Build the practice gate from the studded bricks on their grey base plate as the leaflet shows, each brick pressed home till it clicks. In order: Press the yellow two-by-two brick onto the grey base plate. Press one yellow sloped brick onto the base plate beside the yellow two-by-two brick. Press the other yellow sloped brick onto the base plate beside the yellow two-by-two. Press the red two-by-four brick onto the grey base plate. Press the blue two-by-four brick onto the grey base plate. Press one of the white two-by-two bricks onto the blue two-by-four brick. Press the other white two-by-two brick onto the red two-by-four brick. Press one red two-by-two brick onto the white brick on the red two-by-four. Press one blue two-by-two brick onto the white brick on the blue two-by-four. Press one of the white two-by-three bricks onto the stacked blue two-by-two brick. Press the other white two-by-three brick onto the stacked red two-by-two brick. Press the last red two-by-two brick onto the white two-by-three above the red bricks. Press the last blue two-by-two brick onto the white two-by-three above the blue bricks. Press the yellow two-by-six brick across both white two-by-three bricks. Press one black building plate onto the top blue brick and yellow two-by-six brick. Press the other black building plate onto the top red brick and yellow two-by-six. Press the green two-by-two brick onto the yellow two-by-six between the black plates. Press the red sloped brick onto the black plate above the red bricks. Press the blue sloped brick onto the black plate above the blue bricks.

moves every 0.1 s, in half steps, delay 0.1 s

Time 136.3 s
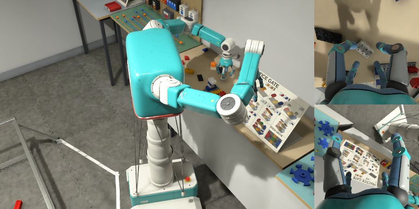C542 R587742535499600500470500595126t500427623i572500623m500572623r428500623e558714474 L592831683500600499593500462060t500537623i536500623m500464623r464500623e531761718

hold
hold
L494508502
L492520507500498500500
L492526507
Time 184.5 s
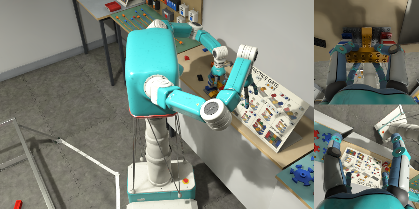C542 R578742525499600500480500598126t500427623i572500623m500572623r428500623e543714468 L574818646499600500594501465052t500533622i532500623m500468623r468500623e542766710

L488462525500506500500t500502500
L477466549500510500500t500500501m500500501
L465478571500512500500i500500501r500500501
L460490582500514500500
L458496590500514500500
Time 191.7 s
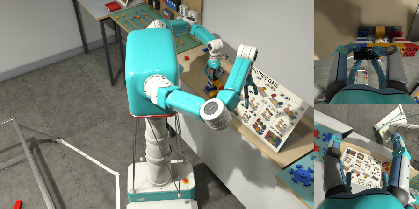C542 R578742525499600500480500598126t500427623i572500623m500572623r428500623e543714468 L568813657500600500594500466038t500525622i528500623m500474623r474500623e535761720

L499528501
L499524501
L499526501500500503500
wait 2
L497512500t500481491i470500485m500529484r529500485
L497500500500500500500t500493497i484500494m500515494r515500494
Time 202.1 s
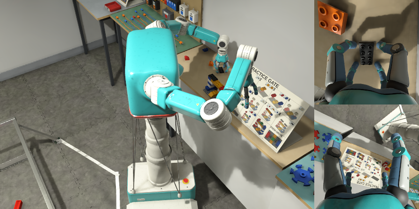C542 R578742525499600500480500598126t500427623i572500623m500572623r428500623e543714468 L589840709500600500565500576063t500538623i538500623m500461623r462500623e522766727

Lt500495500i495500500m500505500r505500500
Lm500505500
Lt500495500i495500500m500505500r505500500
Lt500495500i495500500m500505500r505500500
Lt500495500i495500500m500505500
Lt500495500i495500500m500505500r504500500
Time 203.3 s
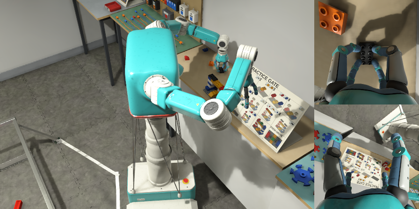C542 R578742525499600500480500598126t500427623i572500623m500572623r428500623e543714468 L590840709500600500565500576038t500525622i527500622m500473623r473500622e522766727

L499484499500506500500t500479490i469500483m500532482r532500483
L498468496500514500500t500479489i468500482m500532481r532500482
L502456483500528500500
L504456469500544500500
L505458453500558500500
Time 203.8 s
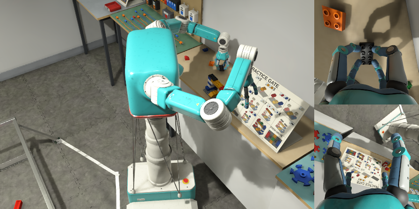C542 R578742525499600500480500598126t500427623i572500623m500572623r428500623e543714468 L590833707500600500576500565038t500525622i527500622m500473623r473500622e522764728

L509460440500564500500
L509466435500566500500
L508470432499566501500
L508470432499566501500
L506470432500566500500
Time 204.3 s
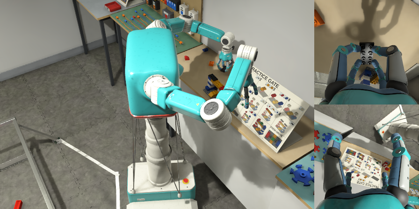C542 R578742525499600500480500598126t500427623i572500623m500572623r428500623e543714468 L592824690500600500600500510038t500525622i527500622m500473623r473500622e529760725

L503472432499566499500
L499472434499564499500
L494470432500564500500
L491468432500566500500
L487470431499566499500
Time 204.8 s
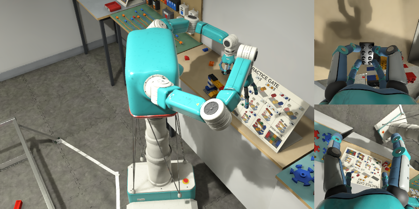C542 R578742526499600500480500598126t500427623i572500623m500572623r428500623e543714468 L593817672500600500586500450038t500525622i527500622m500473623r473500622e537758719

L483470433499566499500
L477472436500566500500
L476470437500566500500
L473470437500566500500
L470472438500564500500
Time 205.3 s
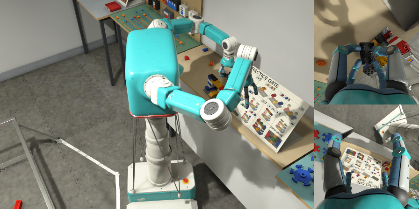C542 R578742525499600500480500598126t500427623i572500623m500572623r428500623e543714468 L588809654500600500540500408038t500525622i527500622m500473623r473500622e544756713

L469476436500564500500
L470482438500564500500
L474496443500560500500
L477512454500552500500
L486522474499538499500
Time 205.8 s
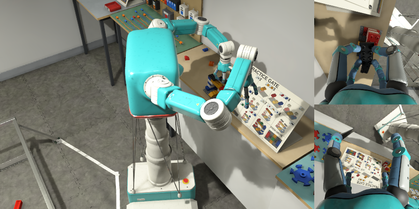C542 R578742525499600500480500598126t500427623i572500623m500572623r428500623e543714468 L580807637500600501482501402038t500525622i527500622m500473623r473500622e551754704

L494526489497526500500
L497516497
L499504499500504500500
hold
L499496501
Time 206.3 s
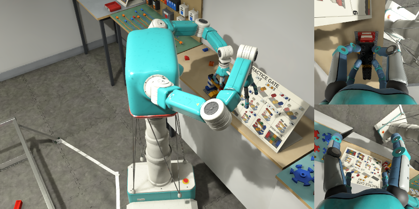C542 R578742525499600500480500598126t500427623i572500623m500572623r428500623e543714468 L579811635500600500466500406038t500525622i527500622m500473623r473500622e552756702

L499496501
L500502497500498500500
L501506493
L500506497
L499504501
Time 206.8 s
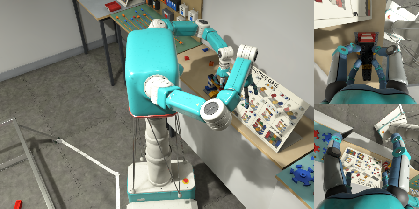C542 R578742525499600500480500598126t500427623i572500623m500572623r428500623e543714468 L580812634500600500466500406038t500525622i527500622m500473623r473500622e552757701

L496502504
L496504504
L497510500
L499518499
L499524499
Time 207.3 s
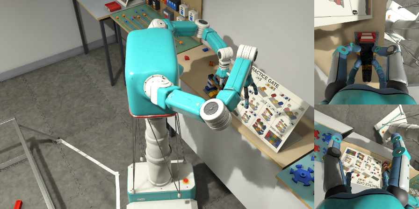C542 R578742525499600500480500598126t500427623i572500623m500572623r428500623e543714468 L579813635500600500466500406038t500525622i527500622m500473623r473500622e552757701

L499528501
L499524501
hold
hold
L500510500t500479490i469500483m500532482r532500483
L500500500500500500500t500486494i477500489m500524489r523500489
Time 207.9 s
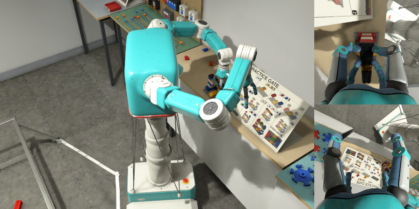C542 R578742525499600500480500598126t500427623i572500623m500572623r428500623e543714468 L579814635500600500466500406038t500525622i527500622m500473622r473500622e551758701

L500496500t500500499i495500498m500505498r505500498
Lt500511502i509500501m500491501r492500501
Lt500513502i511500501m500489501r489500501
L497494500t500513502i513500501m500487501r488500501
L499478501t500505500i506500500m500494500r494500500
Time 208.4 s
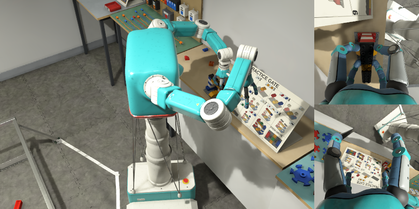C542 R578742525499600500480500598126t500427623i572500623m500572623r428500623e543714468 L579814635500600500467500406052t500533623i532500623m500468623r468500623e552758701

L502460504t500501500i502500500m500498500
L515454522t500499500m500501500r501500500
L533458547t500499500
L551472569
L560486582
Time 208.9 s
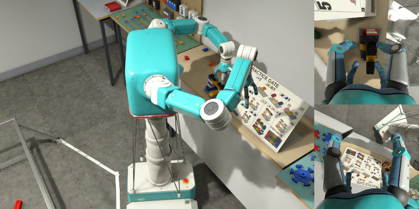C542 R578742525499600500480500598126t500427623i572500623m500572623r428500623e543714468 L583805640500600500466500406062t500538623i538500623m500463623r463500623e551752705

L564494586
L563498588
L563498588
L563498588
L559502581
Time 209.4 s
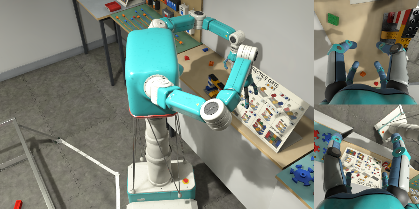C542 R578742525499600500480500598126t500427623i572500623m500572623r428500623e543714468 L600804663500600500467500406061t500538623i538500623m500463623r463500623e547748712

L550506567
L536512549
L521518530
L509512514
L502502504
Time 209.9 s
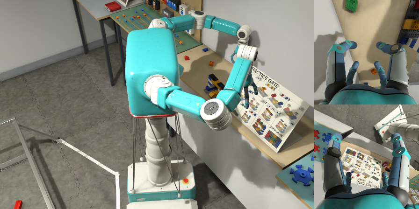C542 R578742525499600500480500598126t500427623i572500623m500572623r428500623e543714468 L613807679500600500466499406061t500538623i538500623m500463623r463500623e548748711

hold
hold
hold
B500500499
B500500489
B500500472
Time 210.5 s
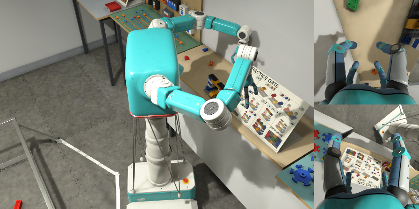C542 R578742525499600500480500598126t500427623i572500623m500572623r428500623e543714468 L613808680500600500466500406061t500538623i538500623m500463623r463500623e548748711

B500500455
R495498496 L498496496 B500498446
B500496446
B500495453
B500493469
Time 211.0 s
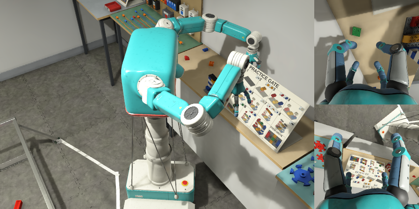C542 R566742512499600500496500600126t500427623i572500623m500572623r428500623e522714461 L625808660500600500452500412061t500538623i538500623m500463623r463500623e565748700

hold
R500496504 L498498503
hold
hold
hold
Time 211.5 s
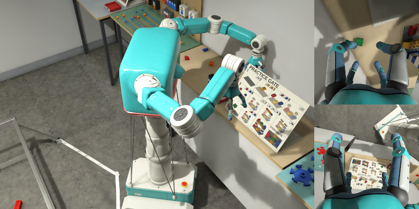C542 R562742509499600500501500600126t500427623i572500623m500572623r428500623e515714460 L628808653500600500448500415061t500538623i538500623m500463623r463500623e571748697

R498498499
hold
hold
hold
B500500500
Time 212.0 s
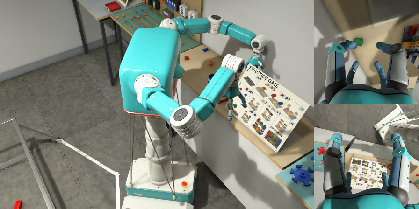C542 R562742509499600500501500600126t500427623i572500623m500572623r428500623e515714460 L628808653500600500448500415061t500538623i538500623m500463623r463500623e571748697

Lt500503501i505500501m500497501r495500501
Lt500512503i520500502m500487503r480500502
Lt500525502i539500497m500475502r461500497
Lt500529499i546500489m500470499r453500489
Lt500520498m500476497
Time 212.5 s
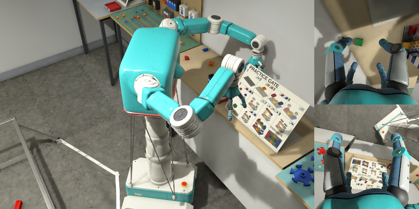C542 R562742509499600500501500600126t500427623i572500623m500572623r428500623e515714460 L628808653500600500448500415085t500550626i556500625m500451626r445500625e571748697

Lt500512497i519500490r479500489
Li510500493r488500491
Lt500503499i507500495r492500494
Lt500499500i506500495m500501500
L501502503500506500500t500487500m500510500
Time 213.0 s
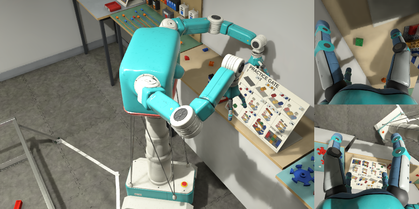C542 R562742509499600500501500600126t500427623i572500623m500572623r428500623e515714460 L628808653500600500448500415126t500572623i592500612m500427623r406500610e571748697

L504508505500516500500m500512500
L507518509500528500500t500490499m500510499
L510530511500538500500t500494499m500510499
L512540512500548500500t500495500m500511500
L513546513501556498500t500495500m500512500
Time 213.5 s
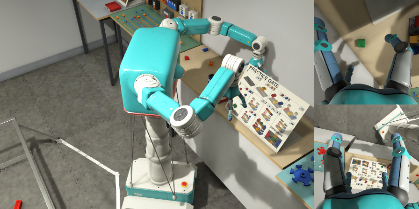C542 R562742509499600500501500600126t500427623i572500623m500572623r428500623e515714460 L630812654500600500432500427103t500558623i596500608m500441623r404500608e571750695

L514548515501560498500t500494500m500512500
L514548515498560499500t500493500m500511500
L513544513498554499500t500493500m500512500
L510540511501548498500t500492500m500512500
L506532506501540498500t500492500m500512500
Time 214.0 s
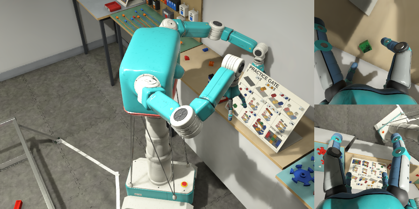C542 R562742509499600500501500600126t500427623i572500623m500572623r428500623e515714460 L634826658500600500404500472077t500549623i596500608m500458623r404500609e572756690

L504522505500528500500t500492500m500505500
L501512503500516500500t500489500m500506500
Lt500488500
Lt500497499m500507498
Lt500499500m500501500
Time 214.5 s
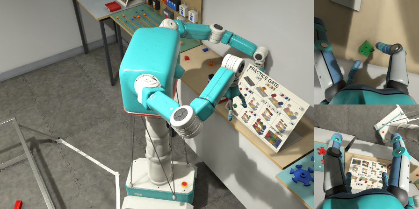C542 R562742509499600500501500600126t500427623i572500623m500572623r428500623e515714460 L635832659500600500400500494050t500534623i596500608m500470623r404500609e572758687

Lt500497500m500505499
L498504499t500488497i499500502m500513495r502500502
L498516496500502500500t500499500i499500501m500499500
L498524496t500500501i501500500r500500499
L498524496m500492503
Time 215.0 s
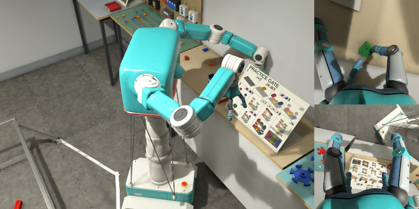C542 R562742509499600500501500600126t500427623i572500623m500572623r428500623e515714460 L635834659500600500400500495033t500526621i596500609m500479620r405500610e572759687

L498516499r498500498
Lr497500497
hold
hold
Lt500494500m500505500r497500498
hold
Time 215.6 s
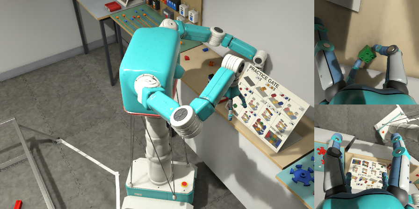C542 R562742509499600500501500600126t500427623i572500623m500572623r428500623e515714460 L635838658500600500400500495043t500529623i597500608m500472623r406500611e572761684

Lt500494500m500505500
Lt500494500m500505500
Lt500494500m500505500
Lt500494500m500506500
Lt500494497i499500501m500510496r501500501
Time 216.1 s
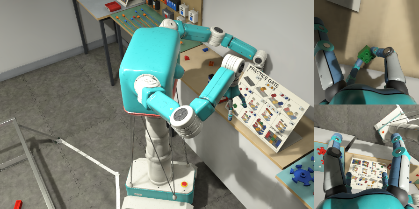C542 R562742509499600500501500600126t500427623i572500623m500572623r428500623e515714460 L635838658500600500400500495029t500520624i597500608m500478624r404500609e572761684

Lt500485491i496500504m500523487r505500504
Lt500477485i495500504m500533477
Lt500476485i495500504m500533477r505500504
L497492501i495500504r505500504
L497476501i495500504r505500504
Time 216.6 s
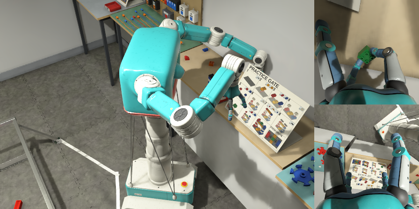C542 R562742509499600500501500600126t500427623i572500623m500572623r428500623e515714460 L635838658500600500400500495025t500518623i592500612m500480623r409500613e572761684

L496456500i495500504r506500504
L487438499i494500504r506500504
L471424502i495500503r506500504
L447420503r506500503
L426426503i496500502
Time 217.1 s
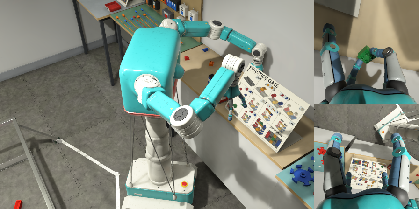C542 R562742509499600500501500600126t500427623i572500623m500572623r428500623e515714460 L631823658500600500400500495025t500518623i584500618m500480623r417500618e571755693

L413438502i496500502r503500502
L406446493i496500502r504500502
L406450482i496500502
L410450468i496500502r502500501
L417452451r501500500
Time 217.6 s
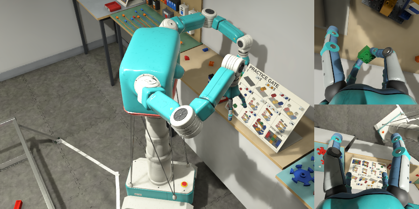C542 R562742509499600500501500600126t500427623i572500623m500572623r428500623e515714460 L607808656501600500400501495025t500518623i579500621m500480623r423500622e563745711

L426456440
L434468438
L445486447
L464508467
L482520483
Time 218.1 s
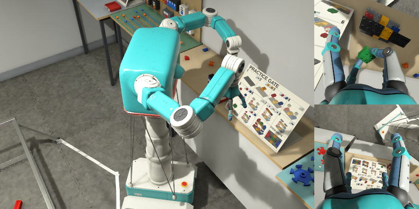C542 R562742509499600500501500600126t500427623i572500623m500572623r428500623e515714460 L590801641500600500400501495025t500518623i577500622m500480623r424500621e564743709

L492514493
hold
hold
hold
hold
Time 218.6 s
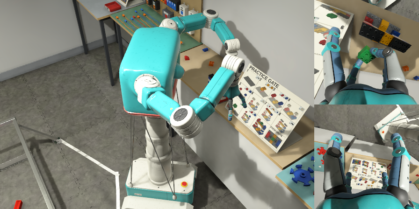C542 R562742509499600500501500600126t500427623i572500623m500572623r428500623e515714460 L589803640500600500400500495025t500518623i577500622m500480623r424500621e565745708

L499498502
hold
hold
L497498501
B500500506
